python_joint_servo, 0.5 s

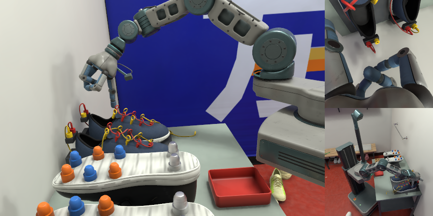R joints 7 -29 47 69 -39 27 -32, 697 375 202, 19 68 -71, 3 72 69, 84, tips 0 -127 135, 7 0 128, 0 -23 99, -7 0 128. Torso joints 572. Base. Camera -122 708 433, 72 -60 -34, -66 -75 -7
arm.servo_j([0.128, -0.508, 0.818, 1.213, -0.675, 0.464, -0.566])
arm.gripper.move(0.084)
arm.move_thumb(0.000, -0.127, 0.135)
arm.move_index(0.007, 0.000, 0.128)
arm.move_middle(0.000, -0.023, 0.099)
arm.move_ring(-0.007, 0.000, 0.128)
torso.move(0.572)
base.move(0.000, 0.000, 0.000)

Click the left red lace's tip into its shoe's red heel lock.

arm.servo_j([0.089, -0.491, 0.901, 1.170, -0.649, 0.428, -0.584])
arm.move_index(0.000, 0.000, 0.122)
arm.move_ring(0.000, 0.000, 0.122)
